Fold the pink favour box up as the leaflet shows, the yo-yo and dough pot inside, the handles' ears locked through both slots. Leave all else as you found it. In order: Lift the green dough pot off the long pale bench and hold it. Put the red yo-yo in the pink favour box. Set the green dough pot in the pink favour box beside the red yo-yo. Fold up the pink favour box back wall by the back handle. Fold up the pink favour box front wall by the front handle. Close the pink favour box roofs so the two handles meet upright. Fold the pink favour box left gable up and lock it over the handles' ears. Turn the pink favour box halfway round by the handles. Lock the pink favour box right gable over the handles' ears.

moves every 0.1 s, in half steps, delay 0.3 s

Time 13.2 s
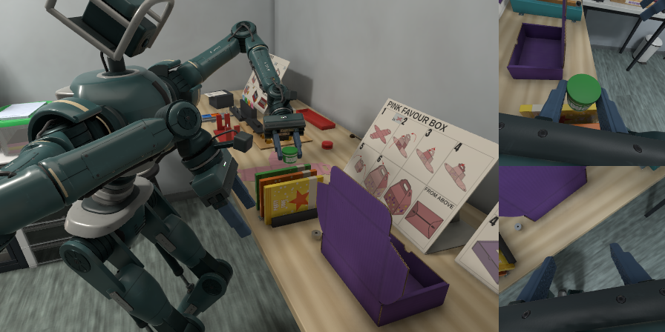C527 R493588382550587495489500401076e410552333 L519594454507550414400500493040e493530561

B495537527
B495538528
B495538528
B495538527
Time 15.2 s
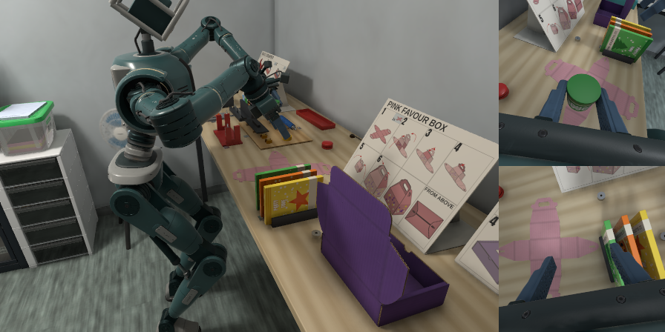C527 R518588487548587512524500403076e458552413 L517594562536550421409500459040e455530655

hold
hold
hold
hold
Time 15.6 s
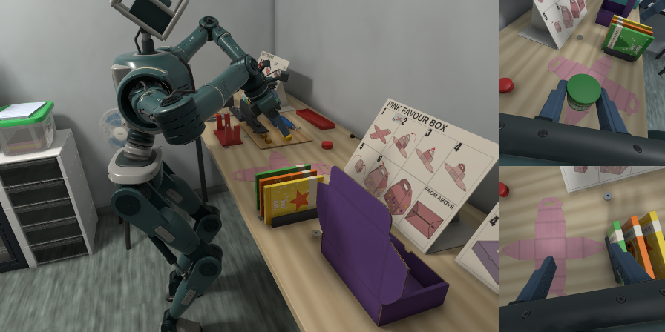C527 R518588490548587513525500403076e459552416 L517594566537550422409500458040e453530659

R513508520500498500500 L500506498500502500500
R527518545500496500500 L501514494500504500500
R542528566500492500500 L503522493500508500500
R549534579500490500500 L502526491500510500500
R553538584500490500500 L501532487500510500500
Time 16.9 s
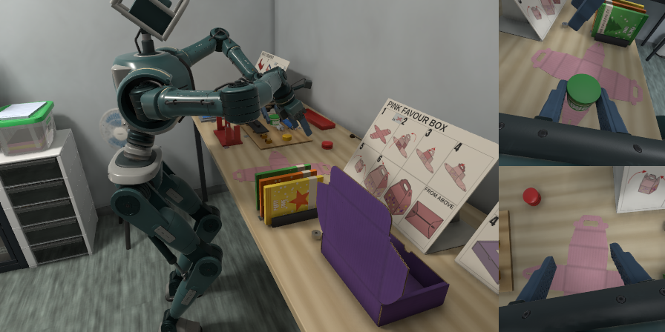C527 R541604527545587519539500408076e491554446 L518609560522550416403500475040e464543656

R555536586500490498500 L502534489500512500500
R555534584502490500500 L502530489500510500500
R550532581502490500500 L502524491500506500500e517514484
R539524563500492498500 L501516494500504500500
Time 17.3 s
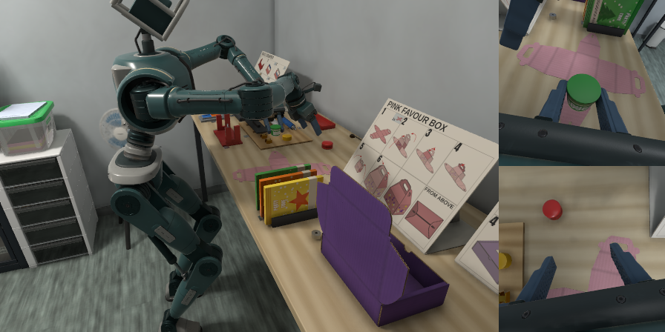C527 R553612547544587522546500411076e499559465 L518618556512550414401500486040e470550653

R529516543500494498500 L501510498502504500500
R515508521 L500506498
R506502507
hold
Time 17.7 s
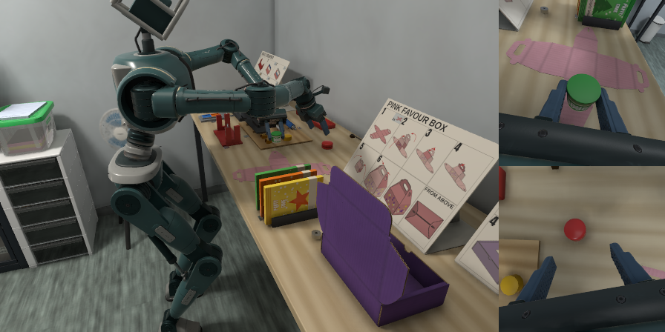C527 R563619564542587525552500414076e502564485 L518623554507550414400500491040e473554650

hold
R508518506
R518538514500500500497
R523552521
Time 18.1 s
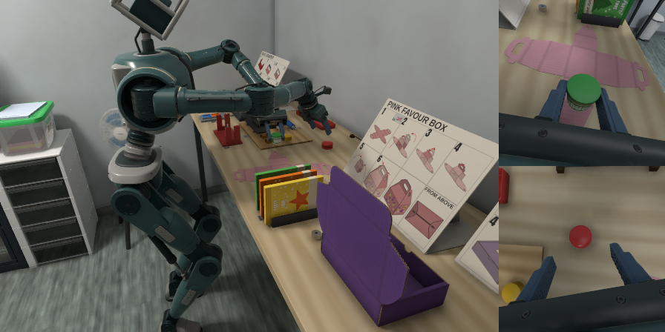C527 R565620567542587526553500415076e502565489 L518624554506550414400500493040e474554649

R525554521500500498494
R523548519
R522542515501500498495
R519534512
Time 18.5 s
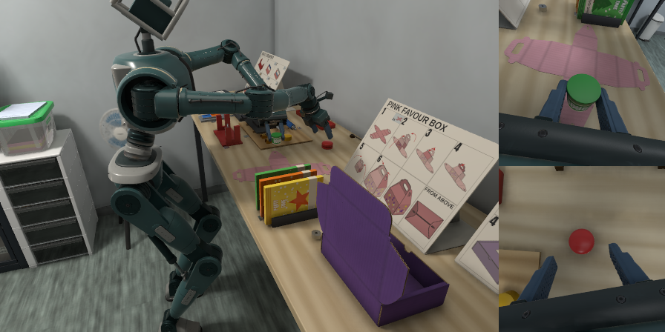C527 R569627569542587526553500415073e501570495 L518624554506550414400500493040e474554649

R514528509500500500500
R507516504
hold
R502500500
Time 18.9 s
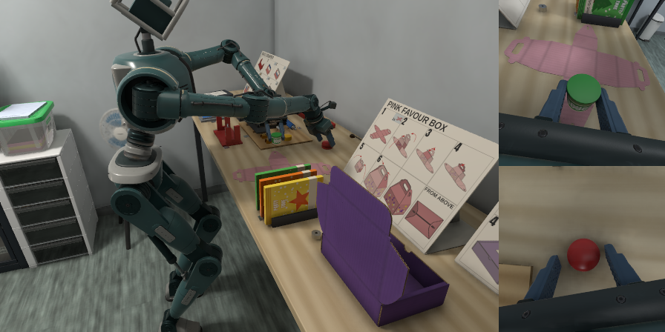C527 R573637573542587527553500415062e498576506 L518624554506550414400500493040e474554649

R502500500500500500492
hold
R500500500500500500492
R500500500500500500492
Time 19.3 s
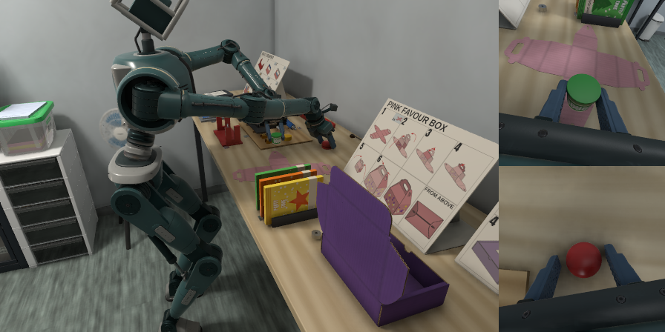C527 R575639573542587527553500415062e496577510 L518624554506550414400500493040e474554649

R500500500500500500492
R500500500500500500492
hold
hold
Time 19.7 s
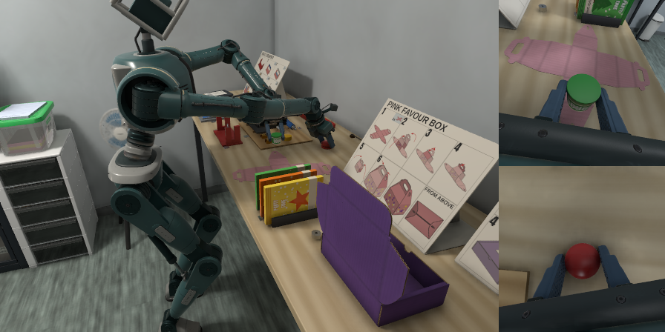C527 R575639574542587527553500415046e496577510 L518624554506550414400500493040e474554649

R500500500500500500492
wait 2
R488478495
R478456485500502500500
R465442465500504500500
R455440447500506502500
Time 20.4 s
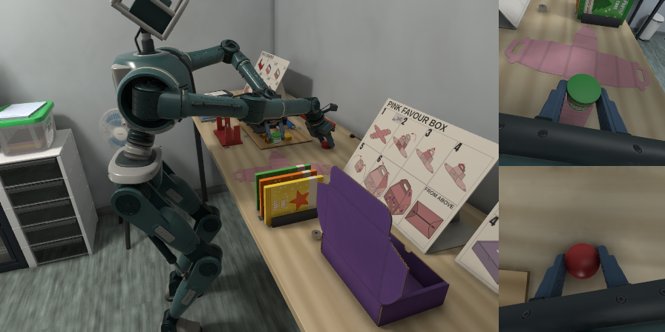C527 R574639574542587527553500415044e496577510 L518624554506550414400500493040e474554649

R452456427500510502500
R453476413500514502500
R453488406500516502500e493474401
R453490404500518502500
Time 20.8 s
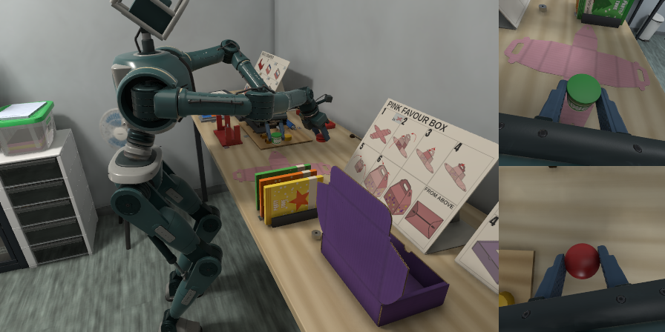C527 R566626564544586525550500413044e501569491 L518624554506550414400500493040e474554649

R445492408499518502500
R439496414498518500500
R429498424500518500500
R420498432500518502500
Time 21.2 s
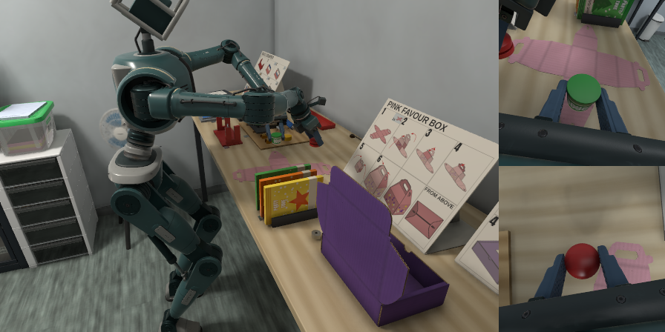C527 R556623544546586520538500408044e500564468 L518624554506550414400500493040e474554649

R414500440499518502500e472492441
R411508447498518500500e474494451
R422528457500520500500
R441546467500520502500
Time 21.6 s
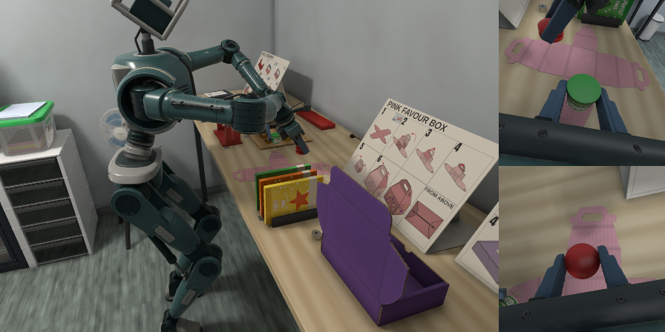C527 R540623527549586513526500403044e494562451 L518624554506550414400500493040e474554649

R467554481500514502500
R488546493500508500500
R498526499498504500500
hold
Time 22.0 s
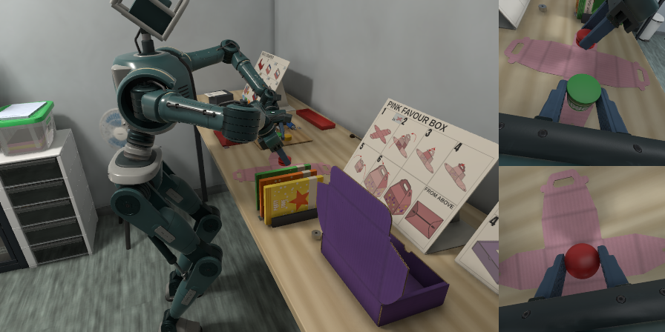C527 R525630519550587506512500401044e489565443 L518624554506550414400500493040e474554649

R500500502500500500500
R500500500
hold
hold
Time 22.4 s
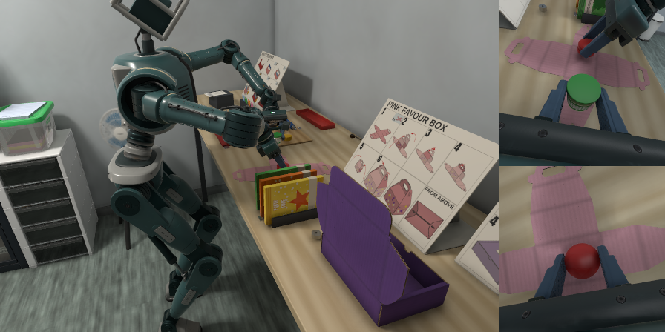C527 R524635518550587504509500400044e490568444 L518624554506550414400500493040e474554649

R502504500
R504506499
R504508499500502500500
R502508500
R500508500
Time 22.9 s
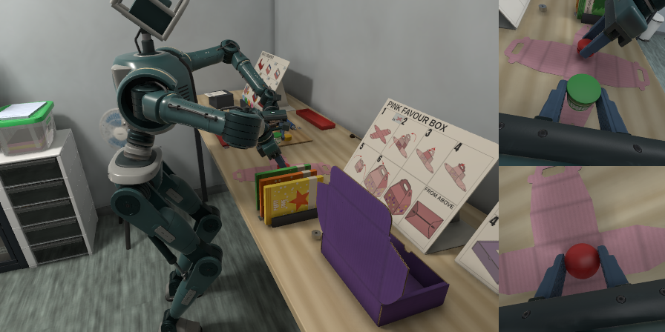C527 R525635518550587504509500400044e489569443 L518624554506550414400500493040e474554649

R500508500
R500508500
R500510500
R500510500
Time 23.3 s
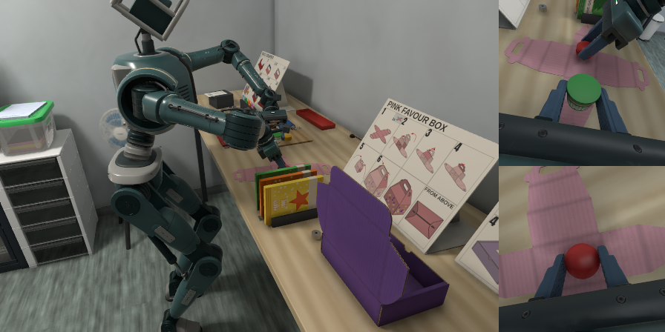C527 R525637518550587504508500400044e490570444 L518624554506550414400500493040e474554649

R500510500
R500500500
hold
hold
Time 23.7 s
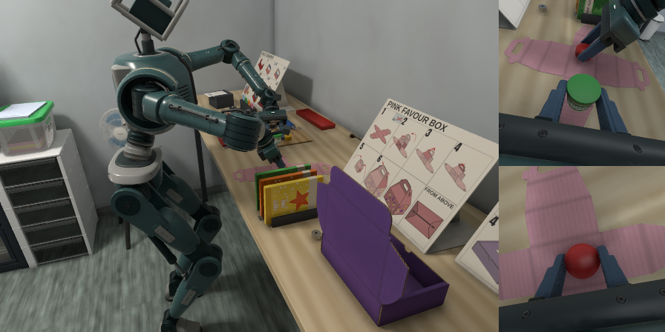C527 R525639518550586504508500400044e490571444 L518624554506550414400500493040e474554649

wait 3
R500500498500500500514
hold
R500500500
hold
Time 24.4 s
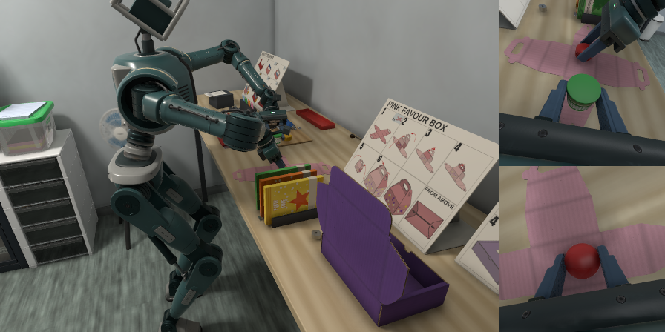C527 R525639518550587504508500400044e490571444 L518624554506550414400500493040e474554649

R500490500
R500466500
R509448502499500504511
R529452508499500515500
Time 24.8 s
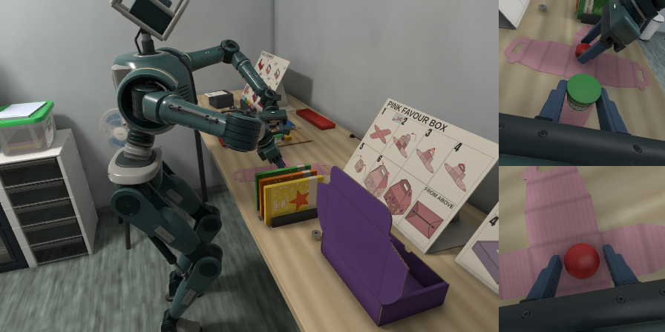C527 R525639518550587504508500400058e490571444 L518624554506550414400500493040e474554649

R546470512498500525519 L500502492
R557490513497500531500 L503508470
R561504516498500535518 L505512452
R563510516496500536500 L506514439
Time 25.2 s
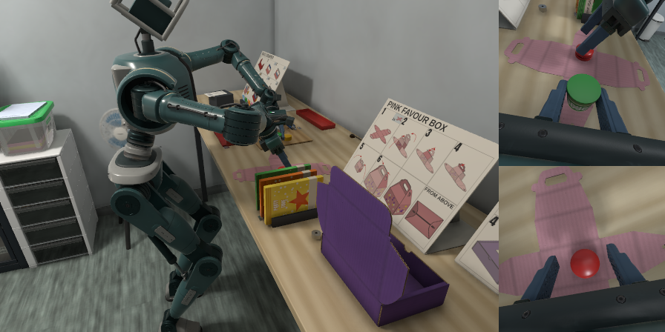C527 R528630519546589504508500400069e490566444 L518624554506550414400500493040e474554649

R561512516498500533517 L505514435
R563516516499502529500 L503514434
R565522514498502525506 L504516439
R560530511498500517500 L505522452
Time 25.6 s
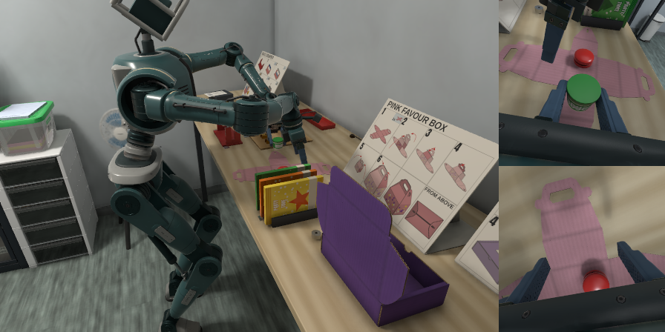C527 R541629522520598501509499400096e496565455 L519627544506550414400500493040e479557643

R555536508 L502530467
R546536506498500500500 L501532479
R538530503 L500528490
R521518501 L501518496
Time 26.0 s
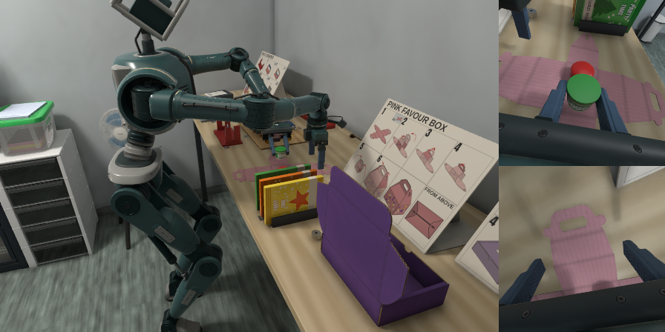C527 R554634526500600500508500400110e501569474 L520631531506550414400500493040e485562633

L500506498
hold
hold
hold
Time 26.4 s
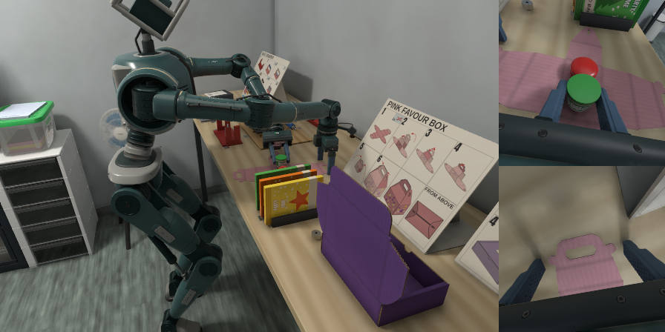C527 R562641527499600500509500400110e501573485 L520636528506550414400500493040e486567630

L500504500
L500506500
L500508500
L500508500
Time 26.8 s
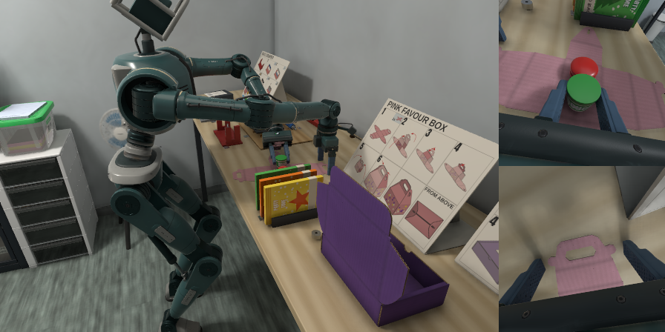C527 R562641527500600500508500400110e501573485 L520636528506550414400500492040e486567630

L498508500
L498508500
L500510500
L500500500
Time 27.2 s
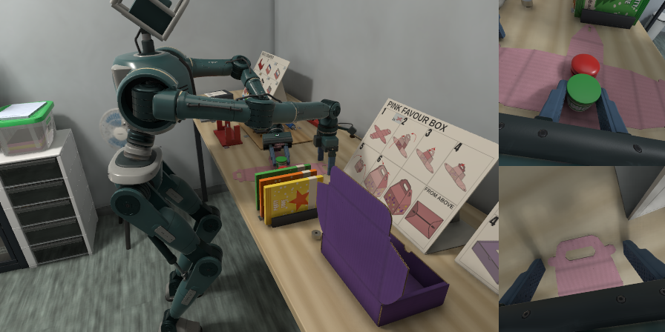C527 R562640527500600500508500400110e501573485 L520638528506550414400500492040e486568630

hold
hold
hold
hold
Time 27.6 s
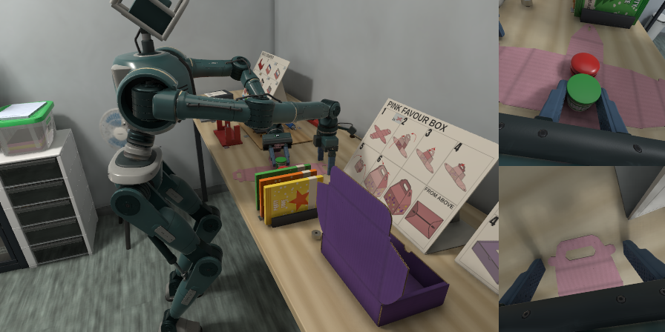C527 R562641527500600500508500400110e501573485 L520639528507550414400500492040e485569631

hold
R498500500
R497502503
R497506503
R497510503
R498510500
R500510500
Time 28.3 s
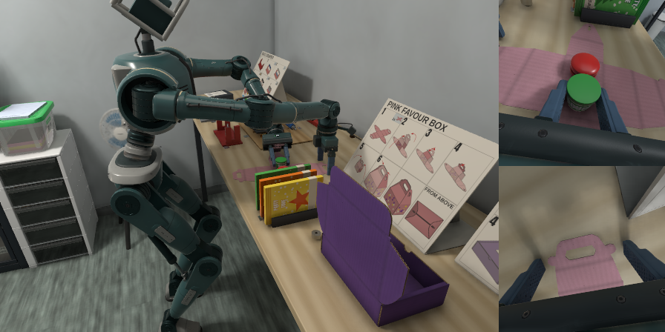C527 R561641527500600500508500400110e501573485 L520639528506550414400500492040e486569630

R500500500
hold
hold
hold
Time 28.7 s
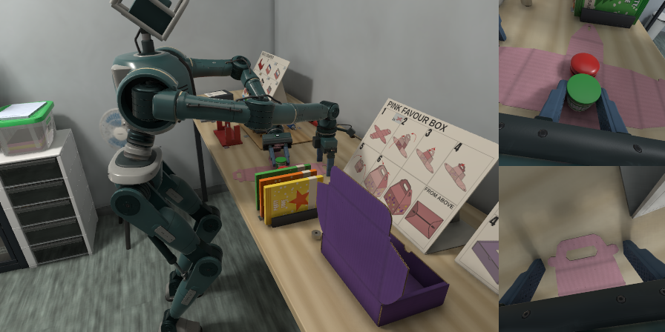C527 R561642528500600500508500400109e501574485 L520638528506550414400500492040e486569630

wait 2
R500504500 L500504500
R500506500502500500496 L500506500
hold
R500506498498500500496
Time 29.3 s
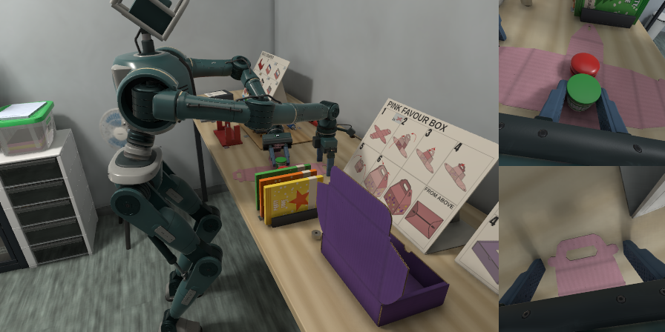C527 R561642528500600500508500400110e501574485 L520639528506550414400500492040e486569630

R501506498498500500496
hold
R501506496498500500496
hold
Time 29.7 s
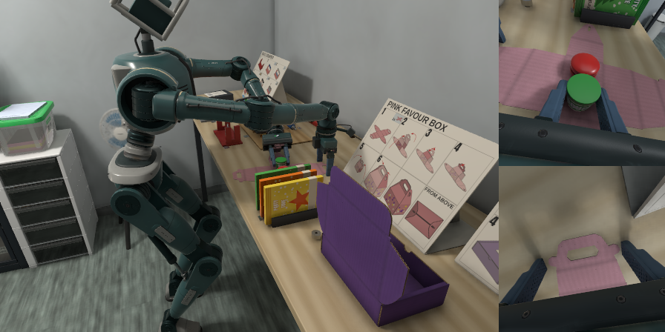C527 R561642528500600501509501400105e501574484 L520639528506550413400500492040e485570630

R501506496498500499496
hold
hold
R499504496
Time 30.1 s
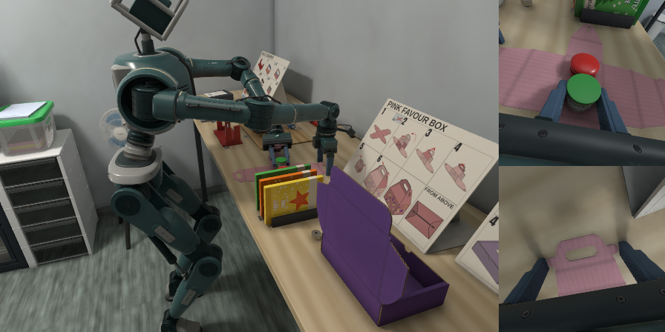C527 R561642528500600501509501400099e501574485 L520639528506550413400500492040e485570630

R499496496
R499488496
R498478499
R494472499
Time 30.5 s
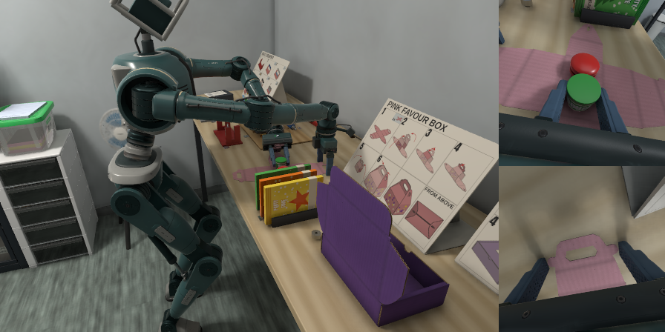C527 R561642528501600501509501400098e501574484 L520639528506550413400500492040e485570630

R489464498
R487460499500500502496
R490468500
R494486501
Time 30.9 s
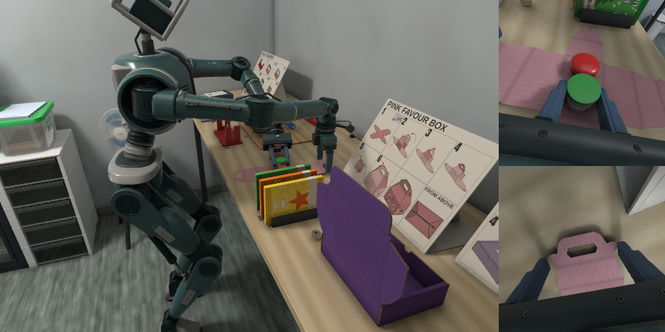C527 R560638528501600500509500400095e501571482 L520639528506550413400500493040e485570630

R500496500500500500497
R502500500
L500500500500500500500
R500502500
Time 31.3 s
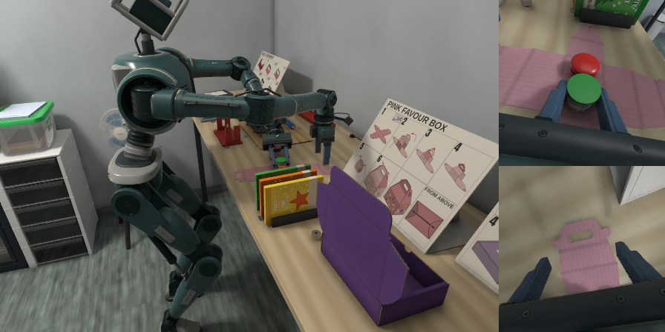C527 R558631527500600500509500400091e502568479 L520639528506550413400500493040e485570630

hold
hold
hold
R508518500500500500522
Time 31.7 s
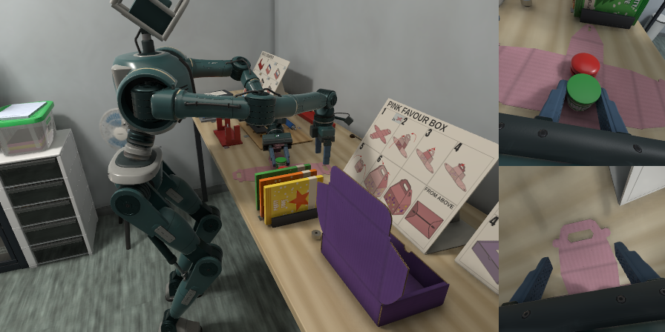C527 R558631527500600500509500400088e502568479 L520639528506550413400500493040e485570631

R516536500
R513542501
R508536500
R504520501
hold
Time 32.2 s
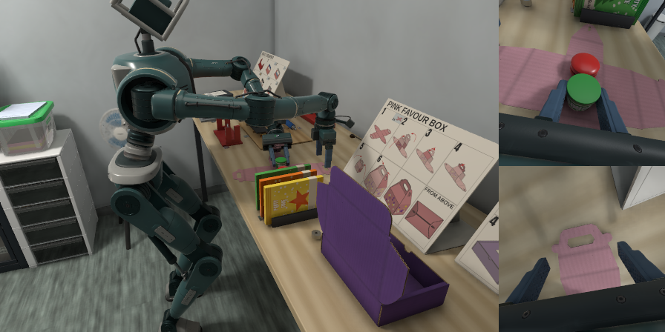C527 R560635527500600500509500400100e502570481 L520639528506550413400500493040e485570630

R500500500
hold
hold
R500504500
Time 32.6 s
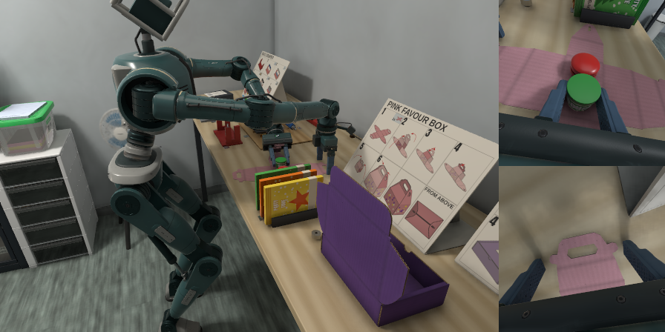C527 R561640528500600500509500400110e501573484 L520639528506550413400500493040e485570630

R500508500
R500510500
R500510498
R500510498
R500500500
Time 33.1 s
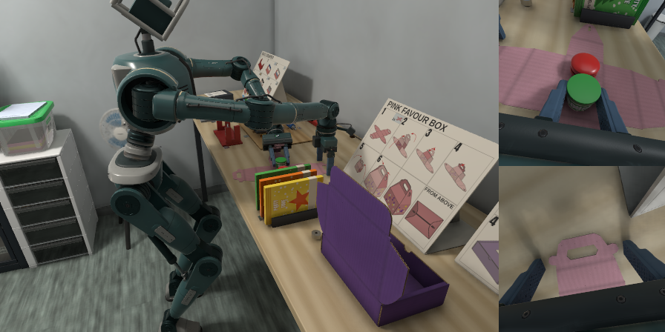C527 R561641528500600500509500400110e501573484 L520639528506550413400500493040e485570630

hold
hold
hold
hold
